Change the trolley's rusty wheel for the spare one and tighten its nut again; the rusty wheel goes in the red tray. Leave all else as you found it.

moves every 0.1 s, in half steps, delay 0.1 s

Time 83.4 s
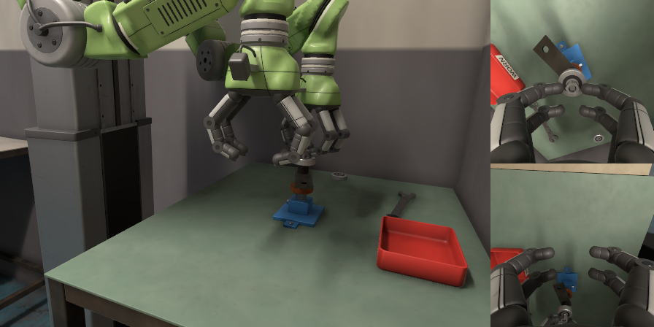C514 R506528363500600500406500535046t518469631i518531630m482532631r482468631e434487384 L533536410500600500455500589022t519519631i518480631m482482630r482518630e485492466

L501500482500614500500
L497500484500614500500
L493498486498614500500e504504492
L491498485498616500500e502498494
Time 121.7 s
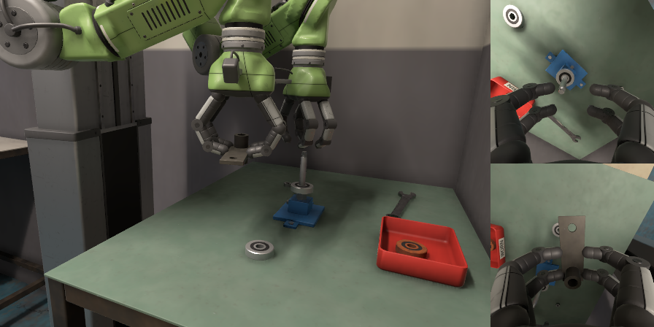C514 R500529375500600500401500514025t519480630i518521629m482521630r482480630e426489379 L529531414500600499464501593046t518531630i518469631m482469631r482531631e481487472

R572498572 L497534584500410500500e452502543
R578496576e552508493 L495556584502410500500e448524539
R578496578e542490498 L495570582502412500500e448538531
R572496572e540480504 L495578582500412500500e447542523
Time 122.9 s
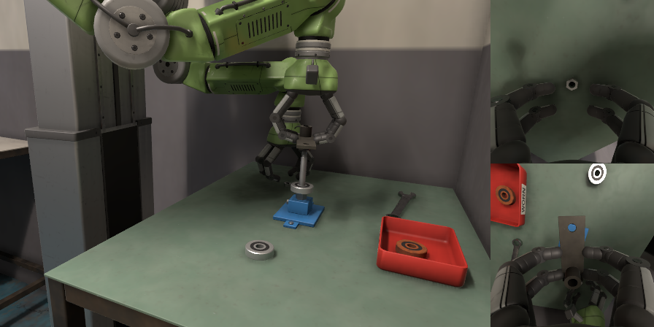C514 R529529404500600500401500514025t519480630i518521629m482521630r482480630e459487379 L527563457500600499410499457046t518531630i518469631m482469631r482531631e454494482

hold
hold
R498500500
R498504500
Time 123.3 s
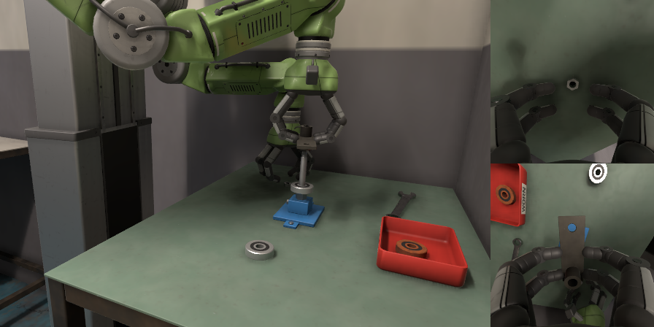C514 R529529404500600501401500514025t519480630i518521629m482521630r482480630e459487379 L527563458500600499410500457046t518531630i518469631m482469631r482531631e454494482

R498508500
R500510498498500500500
R500510498
R498510500
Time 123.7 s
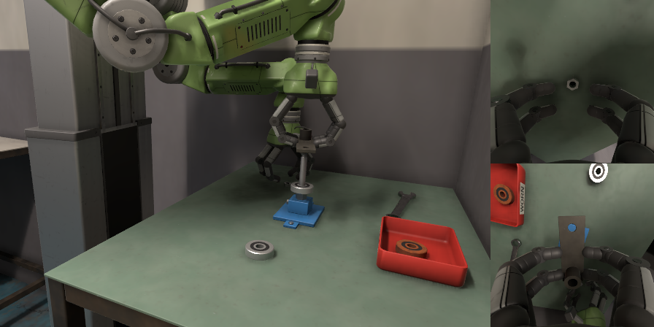C514 R529531404500600500401500514025t519480630i518521629m482521630r482480630e459488379 L527563457500600499410500457046t518531630i518469631m482469631r482531631e454494482

R498510500
R498508500
R498510500
hold
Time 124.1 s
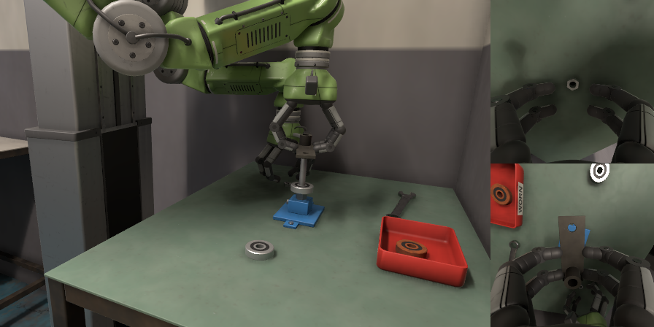C514 R529534404500600500401500514025t519480630i518521629m482521630r482480630e458490379 L527563458500600499410500457046t518531630i518469631m482469631r482531631e454494482

R498502500
hold
hold
hold
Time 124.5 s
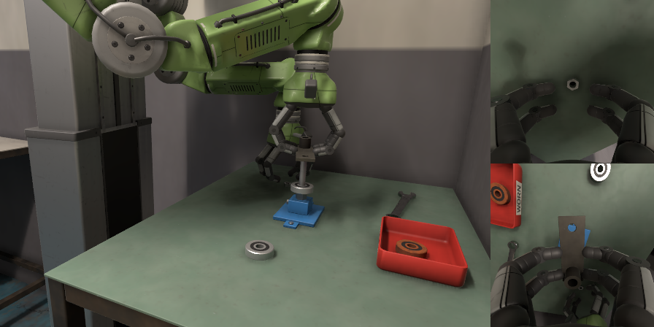C514 R529535404500600500401500514025t519480630i518521629m482521630r482480630e458490379 L527563458500600499410500457046t518531630i518469631m482469631r482531631e454494482

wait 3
R498498498
hold
hold
R496514500i500479489r500521488 L500506500502506500500t500495500i500503500m500504500r500497500
R496530500 L500512500502514500500t500490500i500509500m500509500r500491500
R498544498 L500518500502514500500t500487500i500512500m500512500r500488500
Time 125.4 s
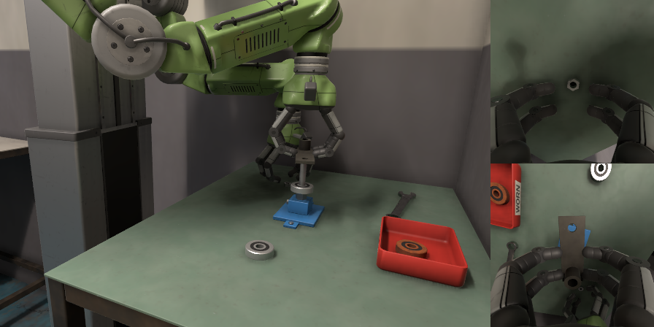C514 R529537404500600500401500514025t519480630i518521630m482521629r482479630e458491378 L527564458500600500408500460043t518528630i518470631m482471631r482529631e454494482

R498550498 L498518500i500512500m500512500r500488500
R496544498 L498512500500504500500t500494500i500512500m500512500r500488500
R496530498 Lt500496500i500505500m500505500r500495500
R496516498 Lt500495500i500505500m500505500r500495500
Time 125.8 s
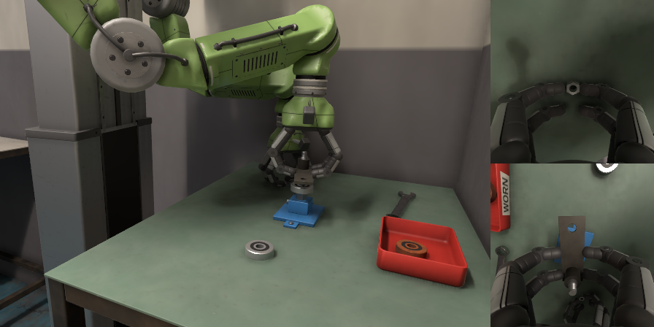C514 R529546404500600499401500514025t519480630i518521629m482521629r482479630e457495378 L527567458500600500406500465017t518517630i518484630m482485631r482515630e455495482

Lt500503499i500504498m500504498r500496498
Lt500497495i500516491m500515491r500485491
Lt500490491i500525483m500523483r500477483
Lt500485490i500524483m500522483r500478483
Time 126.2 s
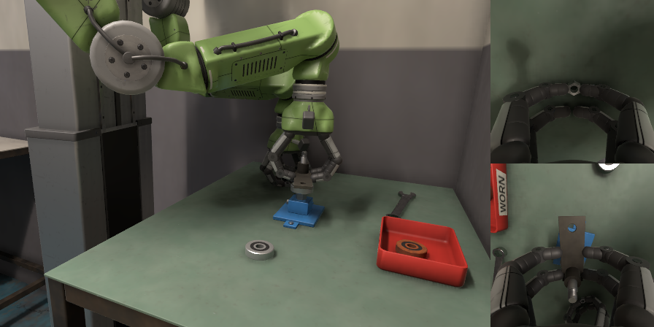C514 R529547404500600499401500514025t519480630i518521629m482521629r482479630e457496378 L527567458500600500406500465012t518517628i518489628m482494626r482506626e455495482

Lt501482490i500525484m500521486r500479486
Lt501483491i500524485m500519488r500481488
Lr500481489
Lt499484491
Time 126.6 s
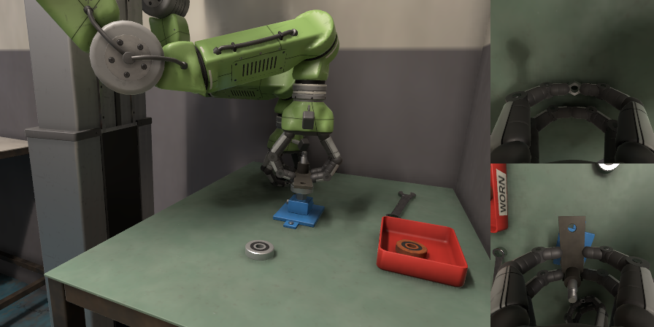C514 R529547404500600499401500514025t519480630i518521629m482521629r482479630e457496378 L527567458500600500406500465012t519516630i518489630m482494627r482505627e455495482

L498498500t499486491i500522485m500517488r500483488
L498490500t500488493i500519488m500514491r500487491
L498474500t501491495i500516491m500511493r500490494
L500448502500502500500t501492496i500514493m500509495r500492496
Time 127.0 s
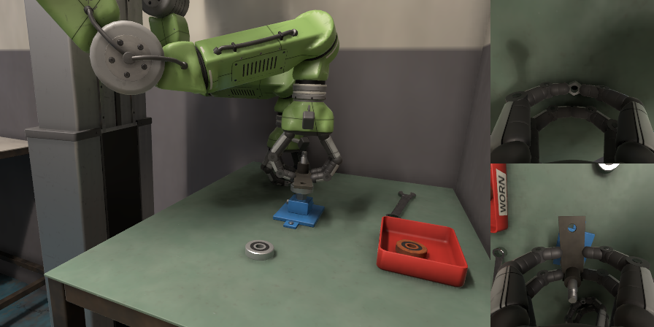C514 R529547404500600499401500514025t519480630i518521629m482521629r482479630e457496378 L527564458500600500406500465011t518516630i518488630m482494628r482505627e454494482

L500426508500506500500t500494497i500511494m500507496r500494497
L497410514500512500500t500496497i500509495m500505497r500496498
L495406518502514500500t500497498i500507496m500503498r500498499
L497408518502514500500t500498499i500505498m500501500r500499500
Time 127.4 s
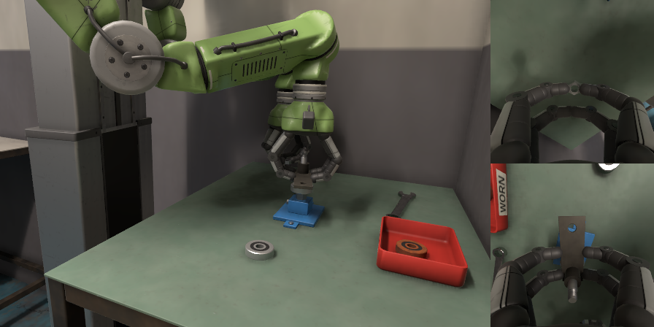C514 R529547404500600499401500514025t519480630i518521629m482521629r482479630e457496378 L527550460500600500404500471012t518517630i518489630m482494628r482505628e453491481

L497418516500512502500i500504498r500501500
L497438512500510502500
L500460508502506500500m500501499
L500480504
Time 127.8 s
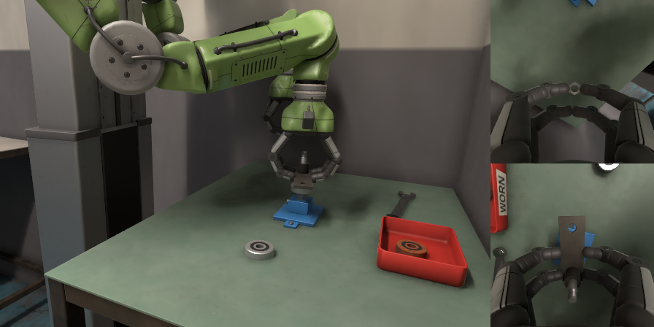C514 R529547404500600499401500514025t519480630i518521629m482521629r482479630e457496378 L527535463500600500402500479013t518517630i518488631m482493629r482507629e453487479

hold
Lt500494498i500508497m500504499r500495499
Lt500493498m500505499
hold
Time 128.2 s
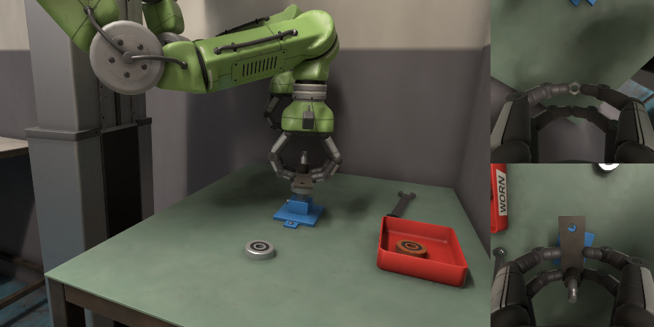C514 R529547404500600499401500514025t519480630i518521629m482521629r482479630e457496378 L527533464500600501402500479012t518517631i518488631m482494629r482506629e453487479

Lt500495498m500504499
L496500498t500497498i500507497m500502499r500498499
Li500506497m500501499r500499499
Lt500498499i500505498r500499500
Ri501479489m501480489r501522488 Lm500500499r500499500
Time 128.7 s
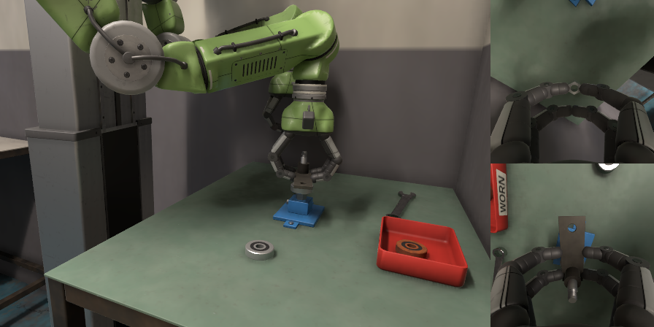C514 R529547404500600499401500514025t519480630i518521629m482521629r482479630e457496378 L527533464500600501402500479013t518517631i518488631m482494630r482507630e453487479

Lt500498499i500504498m500499500r500500501
hold
R498498498
hold
Lr500500499
L498498498
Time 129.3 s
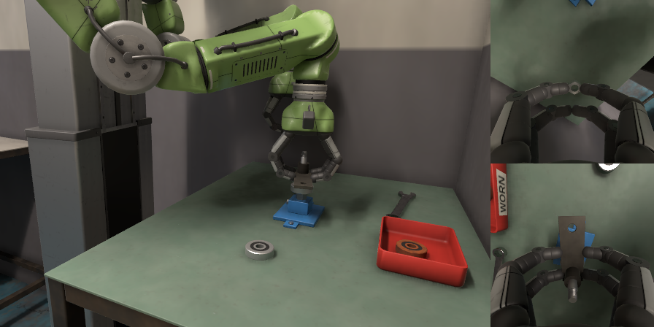C514 R529547404500600499401500514025t519480630i518521629m482521629r482479630e457496378 L527533464500600501402500479013t518517631i518488631m482492630r482507630e453487479

R498500498t500508496i501486494m501487494r501514493
Rt500501499i500497499m500497499r500503499
R496502498t500499500i500500501m500500501r500500501
Rt500499500i500501500m500501500r500499500
Rt500499500i500502500m500501500r500499500 Lm500501500
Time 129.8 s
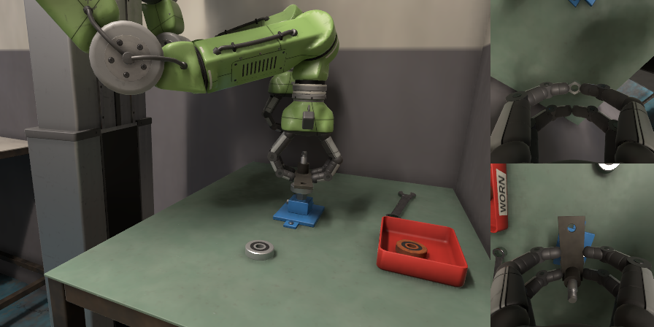C514 R528547404500600500401500514029t519478630i518523630m482522630r482477631e457496378 L527533464500600501402500479013t518517631i518488631m482492630r482508630e453487479

Rt500498499m500502499r500499499
R498500498t500492500i500507500m500508500r500493500
Rt500487504i500513505m500512505r500486504
R500492500t500490504i500510504
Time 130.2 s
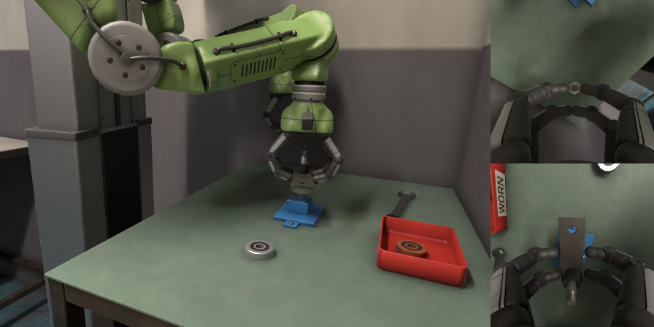C514 R528547404500600500401500514043t519470631i518529631m482529631r482471631e457496378 L527533463500600501402500479013t518517631i518488631m482493630r482508630e453487479

R500478500t500495503r500493503
R498456498i500501501m500502501r500499501
R492430492
R487420483t500500501 Lt500498499
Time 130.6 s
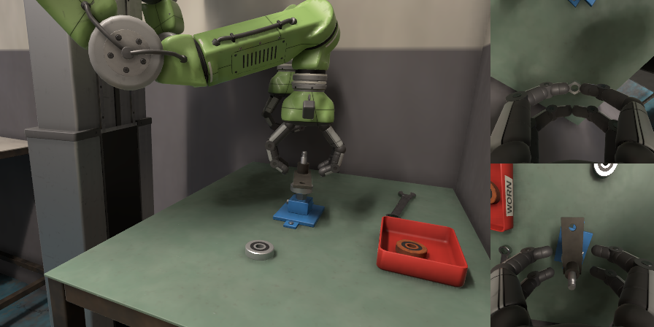C514 R528538403500600500401501514053t519465634i518535634m482535635r482464634e457492378 L527533463500600501402500479013t518517631i518488631m482493630r482508630e453487479

R483440475r500501500
R478472463
R465508444
R456532425
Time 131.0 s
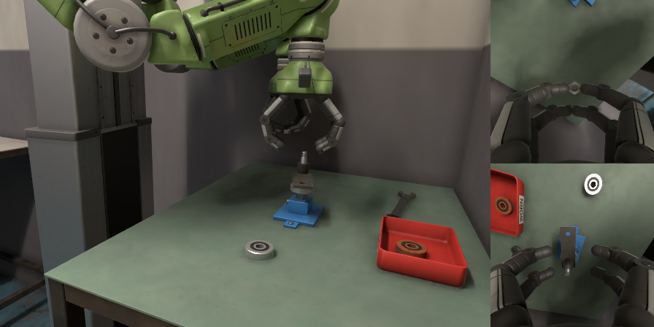C514 R523531395501600500401501514053t519465635i518535635m482535635r482465635e451488376 L527533464500600501402500479013t518518631i518488631m482493630r482508630e453487479

R449544415
R449554417
R454568427e445536515 Le500500500
R461582438e457542520 Le500500500
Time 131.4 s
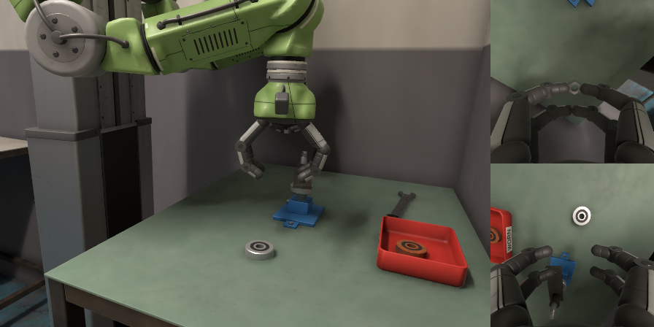C514 R514541380500600500401500514053t519465635i518535635m482535635r482465635e440490377 L526533463500600501402500479013t518518631i518488631m482493630r482508630e453487479

R469590448
R474584459
R484562471
R489538483
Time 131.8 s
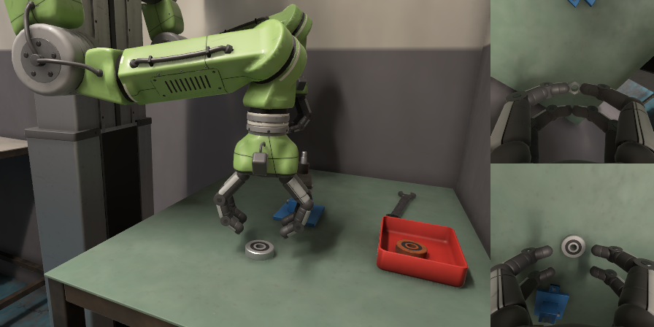C514 R508558370500600500401500514053t519465635i518535635m482535635r482465635e432497381 L526533463500600501402500479013t518518631i518488631m482493630r482508630e453487479

R494518492
hold
hold
hold
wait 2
